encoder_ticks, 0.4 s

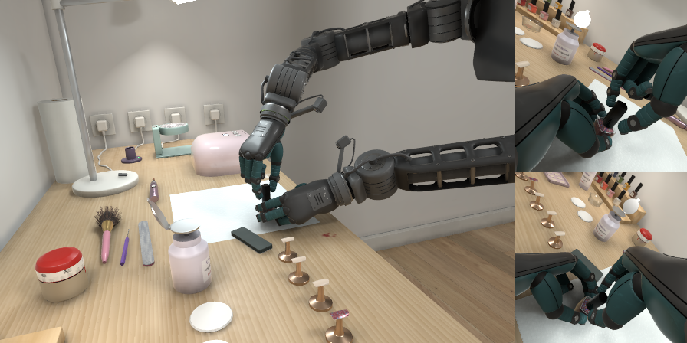R joints 69 58 -82 94 60 -48 31, 620 -287 804, -1 -1 -100, 97 23 -1, 15, tips 15 25 125, 15 68 126, 7 44 74, -10 40 66. L joints 49 -12 -75 46 -15 -21 139, 618 -283 764, 18 -87 -45, -98 -20 0, 21, tips 14 -30 124, 23 -66 125, 6 -66 125, -10 -43 55. Torso joints 333. Base. Camera 1034 249 1067, -56 -76 -31, -79 61 -5
2836,2707,1114,3123,2727,1496,2405,15,15,25,125,15,68,126,7,44,74,-10,40,66,2610,1908,1192,2576,1879,1807,3629,21,14,-30,124,23,-66,125,6,-66,125,-10,-43,55,333,0,0,2048

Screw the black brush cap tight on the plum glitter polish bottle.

2821,2680,1160,2983,3136,1496,1718,15,15,26,125,15,67,125,7,44,74,-10,41,65,2609,1908,1192,2576,1879,1807,3629,7,17,-62,110,21,-47,118,5,-50,118,-10,-43,55,333,0,0,2048
